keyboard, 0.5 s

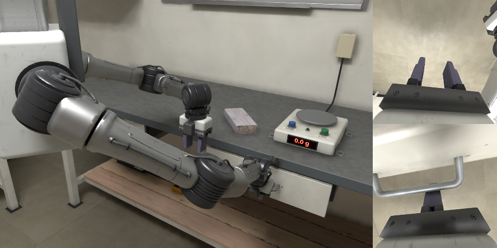R 277 667 911, 28 87 40, 82 0 -57, 0. L 35 467 897, 0 100 -1, 83 0 -56, 42. Base. Camera 700, 1 40 92, 100 -1 0

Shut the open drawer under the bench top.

R> d7 w10
